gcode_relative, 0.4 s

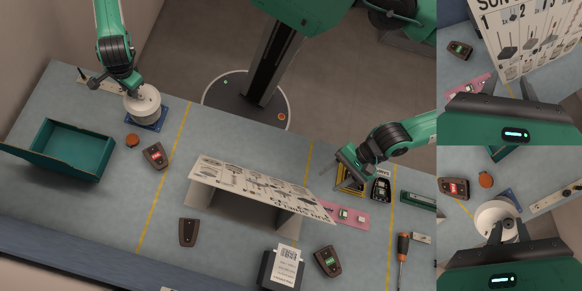R 561 -287 164, -1 1 -100, -6 -100 -1, 31. L 465 398 202, 54 -19 -82, -32 -95 1, 50. Base. Camera 849 134 1030, -32 -9 -94, -54 84 11

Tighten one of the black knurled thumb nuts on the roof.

T1 G91 G1 X0.0 Y0.0 Z0.0 A0.2 B-0.7 C47.9 S30.9
